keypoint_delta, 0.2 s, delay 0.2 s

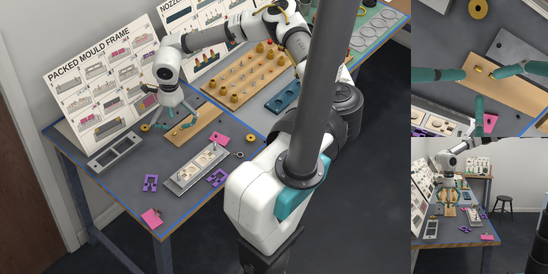R -96 1340 1130, 3 100 3, 70 -4 72, 46, tips 0 -28 168, 25 14 170, -28 16 177. Base. Camera 2182, 0 78 63, 100 -1 0

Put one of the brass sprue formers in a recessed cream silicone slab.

R498520499518501517489501487t500510499i491495498m510495490 B500500500
